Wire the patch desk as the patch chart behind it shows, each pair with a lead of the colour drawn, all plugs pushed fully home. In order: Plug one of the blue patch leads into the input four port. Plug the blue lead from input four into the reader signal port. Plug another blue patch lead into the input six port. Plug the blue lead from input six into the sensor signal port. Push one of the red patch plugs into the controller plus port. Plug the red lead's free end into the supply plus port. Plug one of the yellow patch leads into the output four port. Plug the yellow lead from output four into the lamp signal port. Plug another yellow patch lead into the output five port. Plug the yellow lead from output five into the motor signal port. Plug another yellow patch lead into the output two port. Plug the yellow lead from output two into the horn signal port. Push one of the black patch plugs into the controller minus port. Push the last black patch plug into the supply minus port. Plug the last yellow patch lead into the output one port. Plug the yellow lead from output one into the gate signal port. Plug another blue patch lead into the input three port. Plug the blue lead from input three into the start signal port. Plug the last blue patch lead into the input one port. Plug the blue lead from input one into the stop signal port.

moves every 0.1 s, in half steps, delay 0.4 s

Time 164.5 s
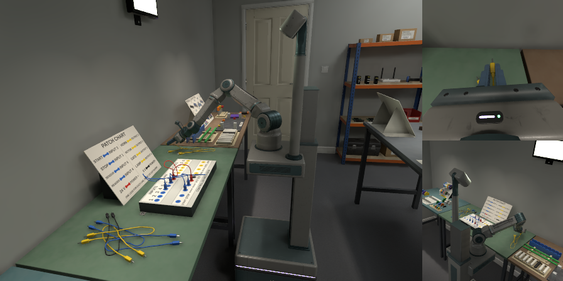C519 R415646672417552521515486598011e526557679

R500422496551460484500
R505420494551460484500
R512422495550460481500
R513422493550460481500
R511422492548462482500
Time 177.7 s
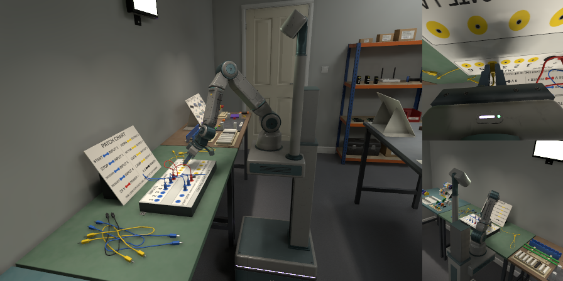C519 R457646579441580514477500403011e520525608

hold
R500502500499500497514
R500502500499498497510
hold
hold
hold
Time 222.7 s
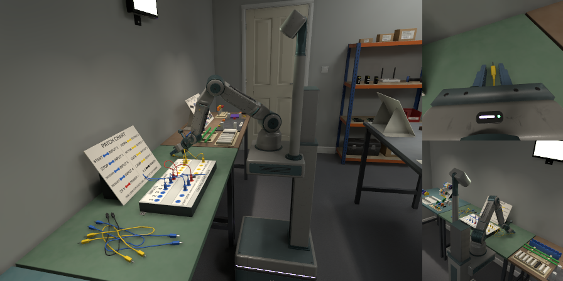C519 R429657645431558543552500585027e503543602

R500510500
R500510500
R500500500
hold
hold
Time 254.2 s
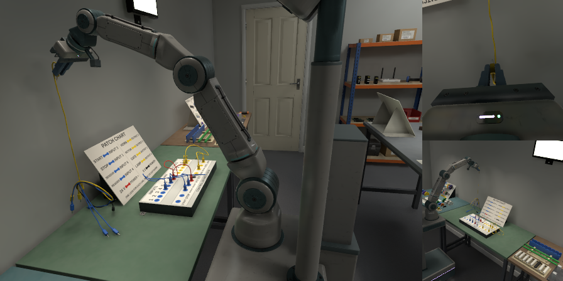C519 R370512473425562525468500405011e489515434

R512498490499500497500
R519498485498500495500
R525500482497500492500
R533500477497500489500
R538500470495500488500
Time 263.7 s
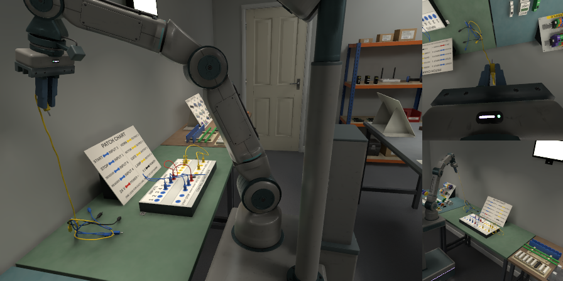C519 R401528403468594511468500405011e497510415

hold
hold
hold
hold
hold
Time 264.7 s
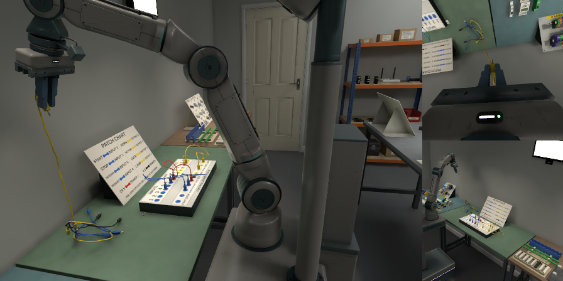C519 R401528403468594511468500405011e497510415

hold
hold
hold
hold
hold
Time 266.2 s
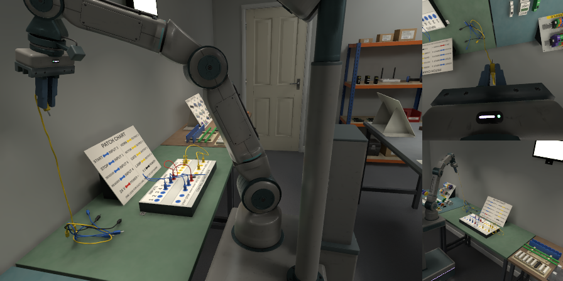C519 R401528403468594511468500405011e497510415

hold
hold
hold
hold
hold
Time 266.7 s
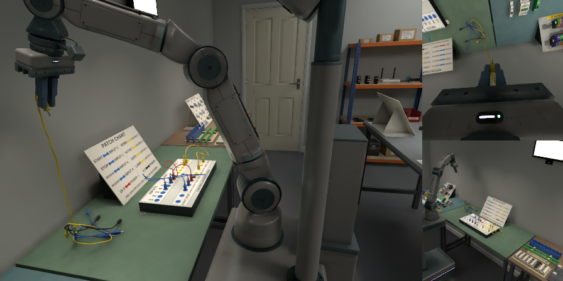C519 R401528403468594511468500405011e497510415

hold
hold
hold
hold
hold
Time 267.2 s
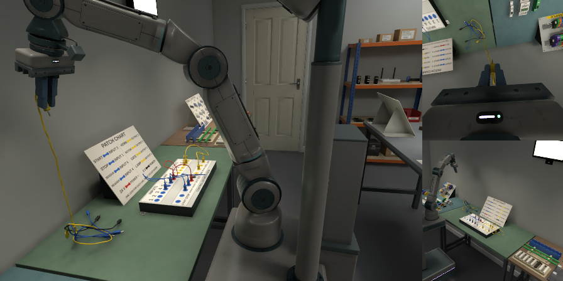C519 R401528403468594511468500405011e497510415

hold
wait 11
R497526510
R492542519
R491502525
R491450525
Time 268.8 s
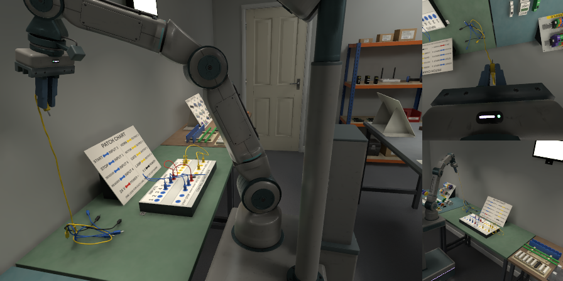C519 R401528403468594511468500405011e497510415

R490424524
R490424524
R489472526
R489540526
R492578528
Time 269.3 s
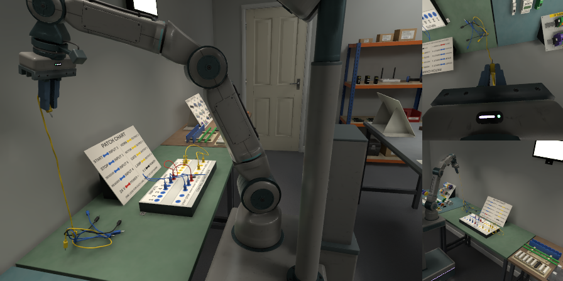C519 R399525408467594511468500405011e493512416

R492586528
R491580525
R493532521
R497480514
R496456512
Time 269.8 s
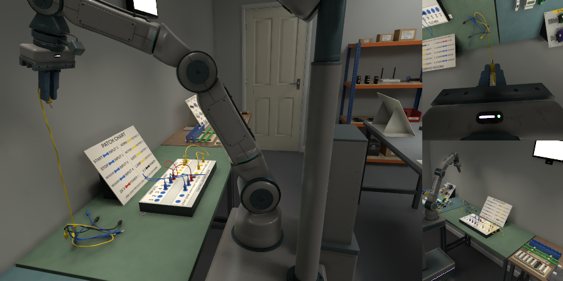C519 R396529415468594511468500405011e495511419

R494454511
R494454511
R496452512
R496454512
R493454512
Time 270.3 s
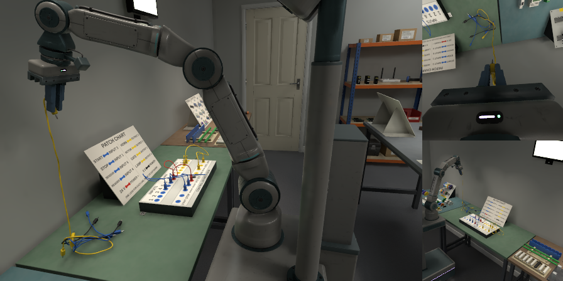C519 R394531420468594511468500405011e493512420

R494458511
R495492509
R499530506
R503544506
R500548504
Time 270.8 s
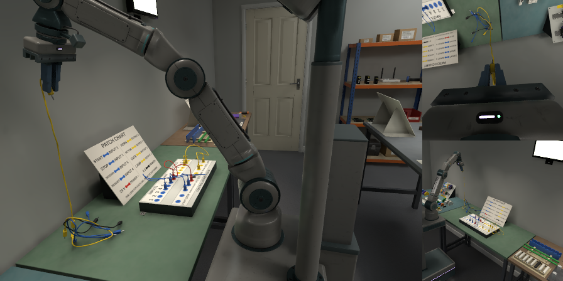C519 R393518423467594511468500405011e478520419

R495552504
R499550506
R501548507
R499548506
hold
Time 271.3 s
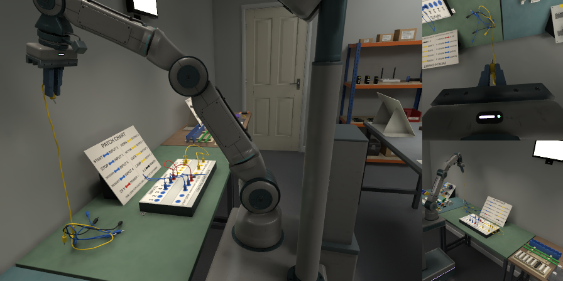C519 R392527425468594511468500405011e489514421

R499492502
R502466501
R500462500
R500464500
R498464499
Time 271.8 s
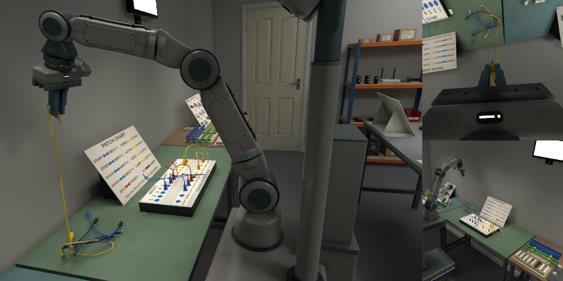C519 R392537426468594511468500405011e493512422

R500462500
R500462500
R500464500
R499464502
R499462502
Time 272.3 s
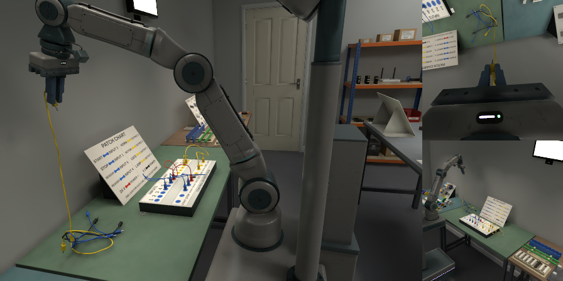C519 R392527426467594511468500405011e487515421

R500476500
R498506499
R502526501
R504534500
R502536501
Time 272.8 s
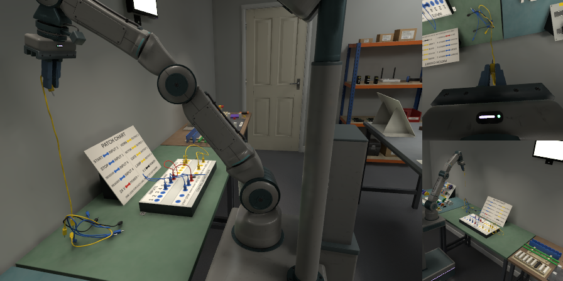C519 R392517426467594511468500405011e476521420

R500536500
R500536500
R500536500
R500536500
R502536501
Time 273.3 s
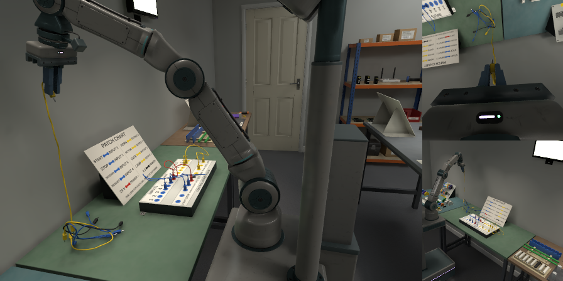C519 R392525426468594511468500405011e487515421

R502536501
R502526501
R500484500
R500438500
R500416500
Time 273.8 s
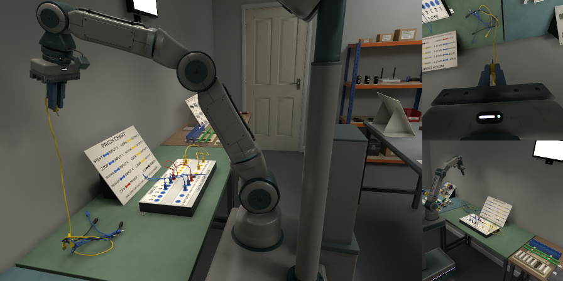C519 R392535426468594511468500405011e493512422

R500430500
R500484500
R500530500
R502530501
R502510501
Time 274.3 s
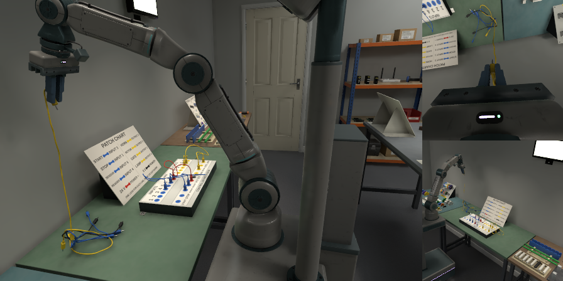C519 R392524426467594511468500405011e484516421

R500502500
hold
hold
hold
hold
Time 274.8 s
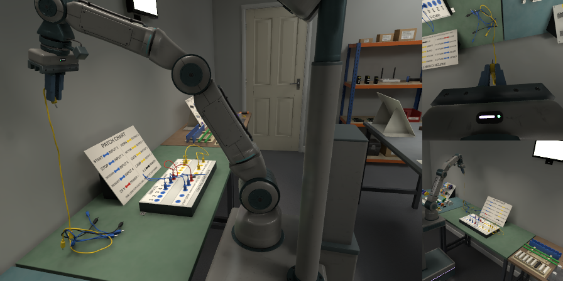C519 R392527426468594511468500405011e488514422

hold
R515502501
R533504502
R563504501500498500500
R586506500499498497500
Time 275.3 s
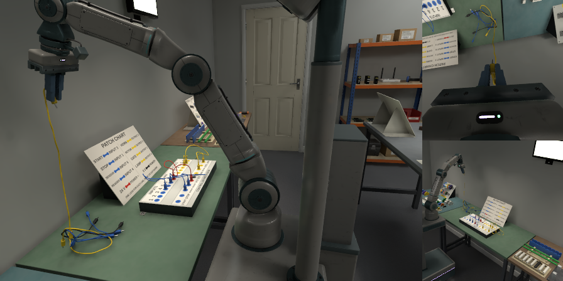C519 R392527426468594511468500405011e488514421

R599510500
R601514501498500495500
R598524502499498493500
R593534504499498493500
R586548504498498495500
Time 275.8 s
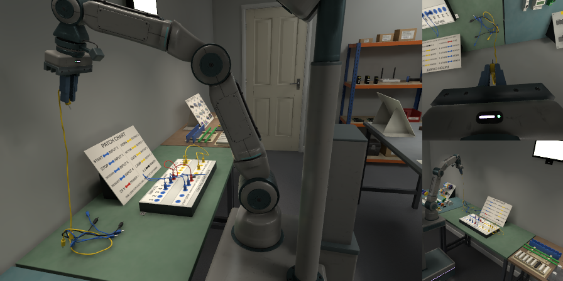C519 R407529426468594510469500405011e510506421

R577560504498498495500
R563574506497500492500
R550584508497500492500
R538592509498498495500
R531596510498498495500
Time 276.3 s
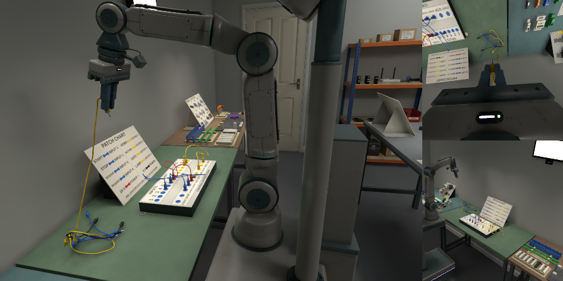C519 R432539427472596509470500405011e535503418

R520598513498498495500
R509598518498498495500
R500596522498498495500
R493594526498498495500
R482592529
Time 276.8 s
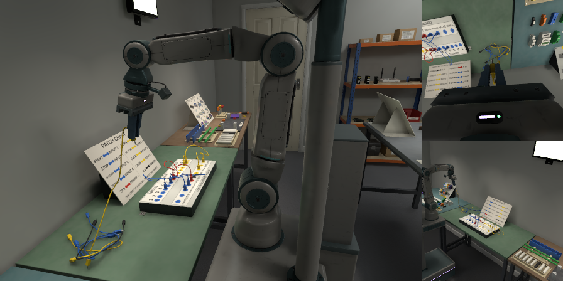C519 R443563429477597507471500404011e544504416

R474592532500500496500
R469590533498498495500
R465588536498498495500
R464584538
R466580534499500497500
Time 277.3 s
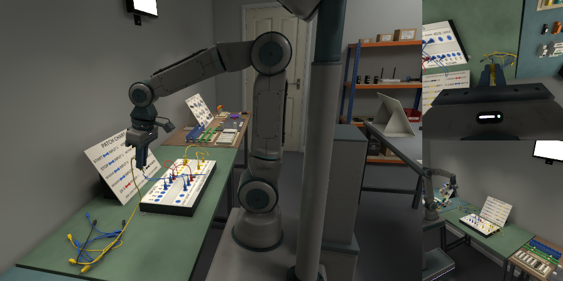C519 R441589436482598505473500404011e532503419

R472570528
R476558524
R483538516502498501500
R490522511
R495510504500500500500
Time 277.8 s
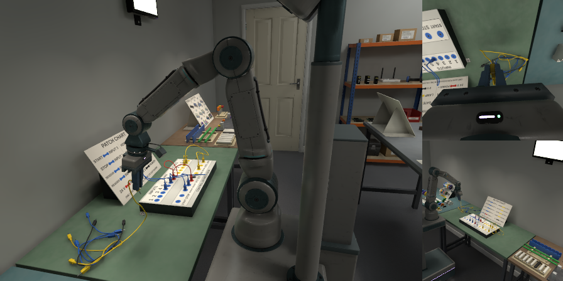C519 R432612445487599503474500403011e510506425

hold
hold
R500498500
hold
hold
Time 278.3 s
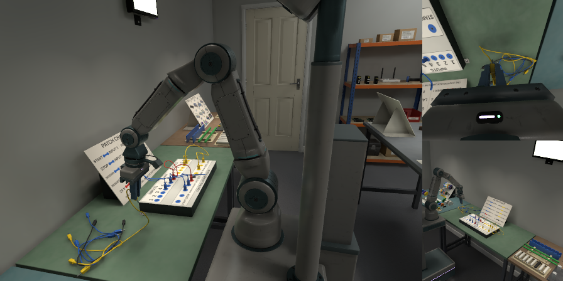C519 R429620448487599504474500403011e504508427

hold
R511502510
R526506523
R547510540500496500500
R564514554501492498500
R571516562501490498500
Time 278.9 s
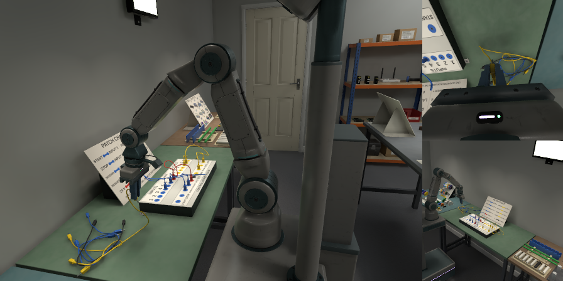C519 R429620448487599504474500403011e504508427

R573518563499488497500
R569516561499486497500
R566514559501486498500
R562512555501488498500
R557512555499490497500
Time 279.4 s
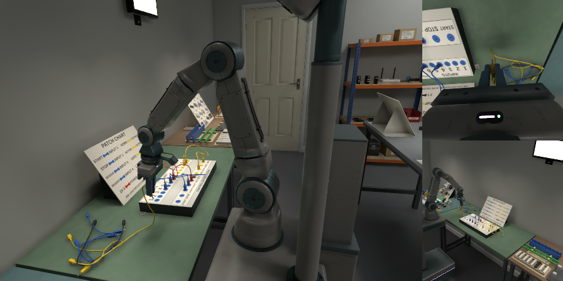C519 R444623461487599503480500402011e511506430

R553510553499490497500
R550508551501490498500
R548506550501490498500
R545506551501490498500
R545504553501492498500
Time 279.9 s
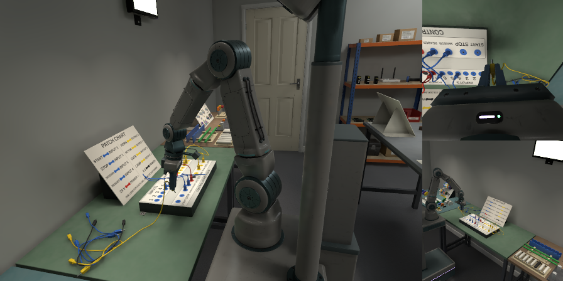C519 R461627476488599501492500400011e514506434

R545504553501492498500
R543504552501490498500
R543502552501490498500
R543502552501492498500
R540502553501492498500
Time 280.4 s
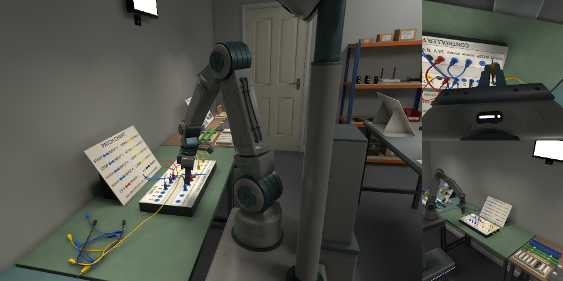C519 R474628490489599500501500400011e514507440

R539502550501492498500
R537502549501494498500
R534500543501496498500
R529502535
R519500524
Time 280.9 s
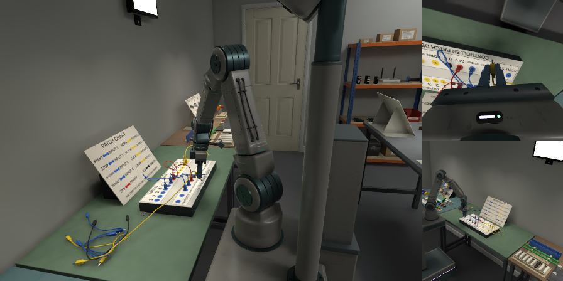C519 R485629504491600499509500400011e515509447

R512500515
hold
hold
hold
hold
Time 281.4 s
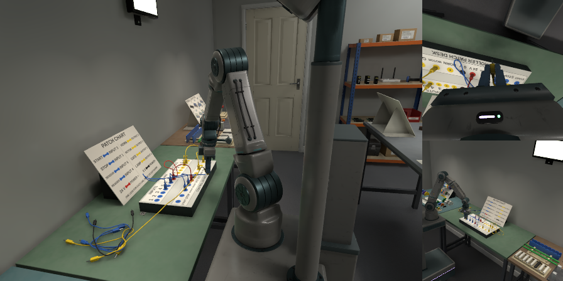C519 R492629513491600499512500401011e515511452

hold
hold
hold
hold
hold
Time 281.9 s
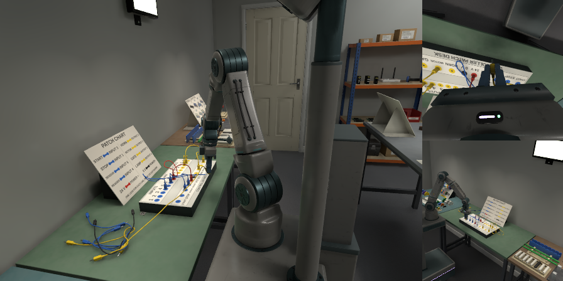C519 R492629514492600499512500401011e515511452

R503498508499506502500
R505494516500514504500
R506492523501530507500
R506490528500544509500
R507490531502552510500
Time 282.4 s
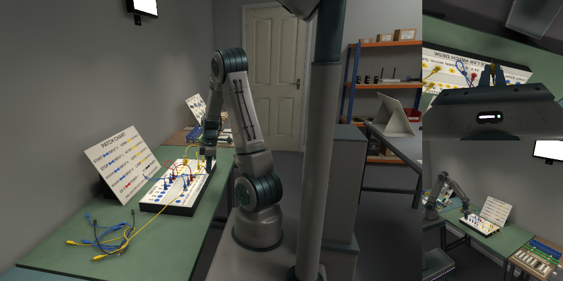C519 R492629514491600499512500401011e515511453

R508492531502552510500
R507492526503544508500
R506492523503536508500
R504494518502524505500
R502496513501512503500
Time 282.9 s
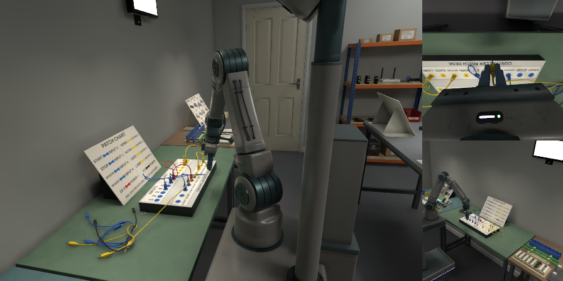C519 R494627521485599504476500403011e516511454

R501498507502504501500
hold
hold
hold
hold
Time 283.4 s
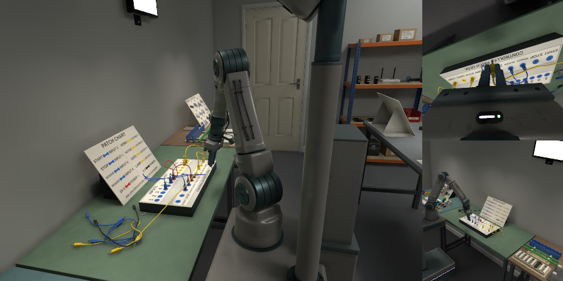C519 R495626526481598510454500411011e516511454

hold
hold
R497484494
R489464487
R479432475
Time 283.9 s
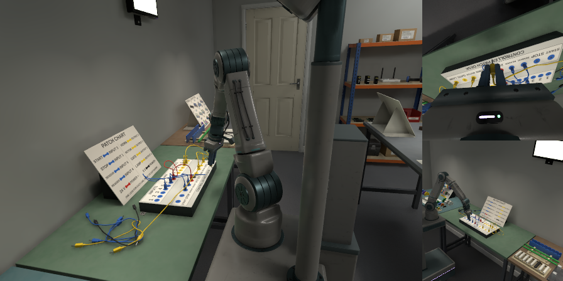C519 R495626526481598510454500411011e516511454

R470406466500498500500
R463388458500494500500
R461382454499492502500
R458384451499492502500
R454388446499492502500
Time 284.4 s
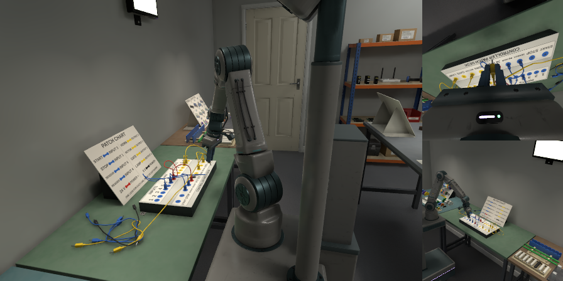C519 R492615523481598510454500411011e520507443

R448394439499490502500
R445400433499490502500
R442406426499492502500
R436414419499492502500
R432422415501492503500
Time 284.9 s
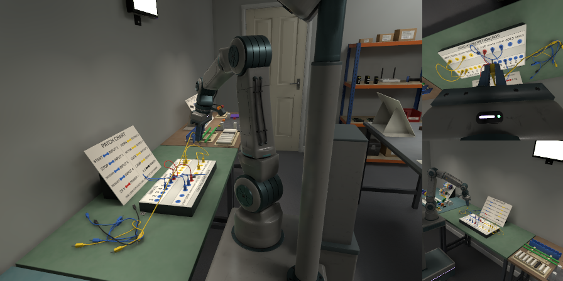C519 R481584509480597509460500408011e530504426

R431428412501492503500
R432432410499492502500
R432434410499490502500
R431430412499490502500
R434426415499492502500
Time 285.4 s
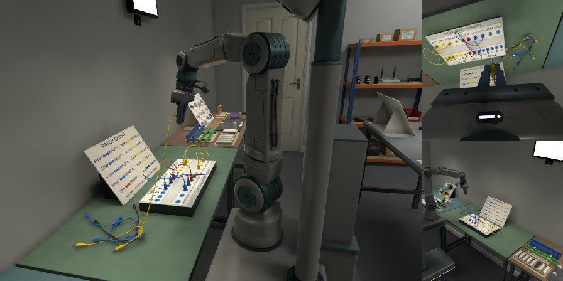C519 R464561488478597509467501406011e536503417

R437418422499492502500
R443414432499492502500
R459416454
R476426476499498502500
R487444491
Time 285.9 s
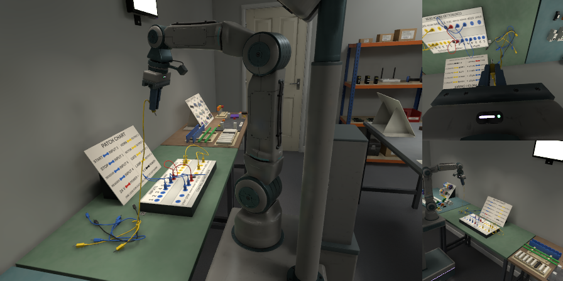C519 R446541464476597507474501403011e533503417

R493462496
R496482498
hold
hold
hold
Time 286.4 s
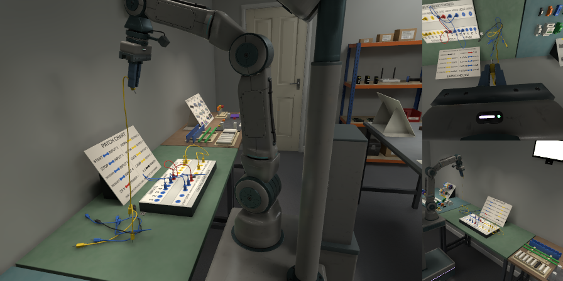C519 R438522455475597506477500403011e526504422

hold
hold
R494500495
R489500487501500503500
R483500477502500505500
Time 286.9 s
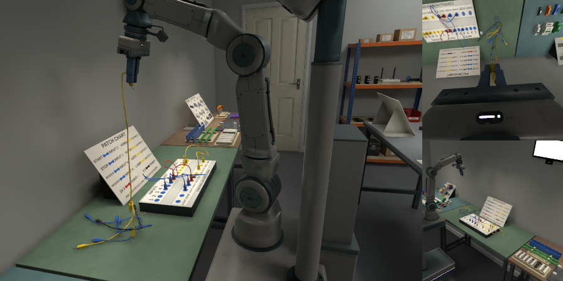C519 R438521455475597506477500403011e525504422

R477498470502500505500
R475498466502500505500
R474498468500500504500
R476496469500500504500
R476494469501500507500
